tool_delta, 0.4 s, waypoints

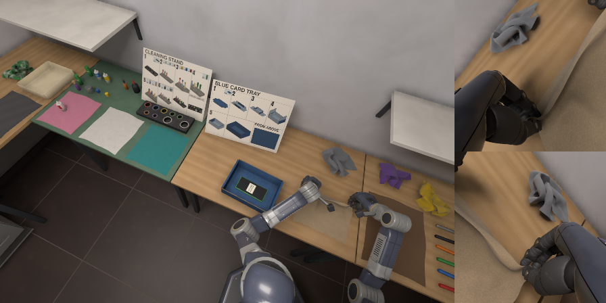R 634 956 281, 1 100 1, 6 -1 100, 0, tips 15 47 122, 21 57 126, 4 55 125, -12 51 121, -27 53 109. L 447 980 352, 0 100 1, -69 1 -72, 0, tips 15 -39 125, 20 -52 126, 4 -50 127, -13 -47 121, -28 -49 109. Base. Camera 1004, 4 86 50, 100 -5 0

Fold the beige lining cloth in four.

R508475472493497500500t503515493i498486495m501494497r500499500l500499500 L503517466506497500500t502476490i499512495m500509495r500500500l500500500 B500500500
